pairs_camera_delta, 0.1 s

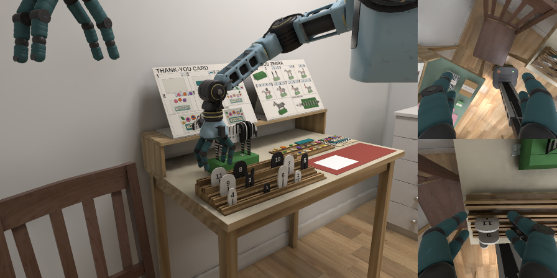R 20 72 916, 4 96 26, 85 -17 49, 66, tips 19 -41 131, 19 41 131, -19 41 132, -19 -42 132. L -206 -131 438, 5 96 26, 45 -26 85, 112, tips 19 66 131, 19 -66 131, -19 -66 131, -19 66 131. Base. Camera 427, -4 -96 -26

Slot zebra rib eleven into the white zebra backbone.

R: position x=+1 y=+24 z=+6 rotation rx=+0.0 ry=+0.0 rz=+0.0 grip=+1 thumb thumb_x=+0 thumb_y=+0 thumb_z=+0 middle middle_x=+0 middle_y=+0 middle_z=+0 ring ring_x=+0 ring_y=+0 ring_z=+0 | L: position x=+0 y=+0 z=+0 rotation rx=-0.1 ry=+0.0 rz=+0.0 | base forward=+0 left=+0 turn_left=+0.0
